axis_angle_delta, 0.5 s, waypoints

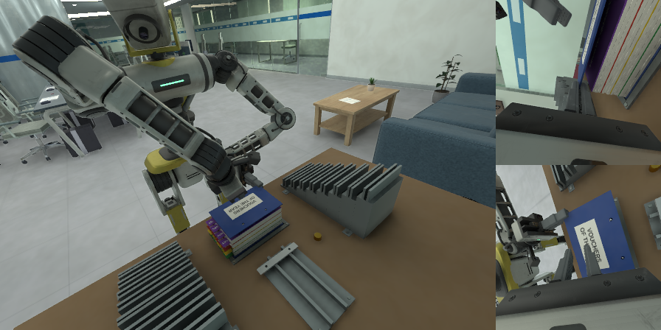R 388 14 149, -30 42 -86, 92 -10 -37, 22. L 353 112 96, 100 5 -6, -6 0 -100, 2. Base. Camera 823 -216 544, -71 45 -54, 59 80 -11

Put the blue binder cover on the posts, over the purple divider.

right position: 0.0 0.0 0.0
left position: 0.0 0.0 -0.3; rotation: 0.01 1.00 0.00 3.7; gripper: 0.0
base: 0.0 0.0 0.0
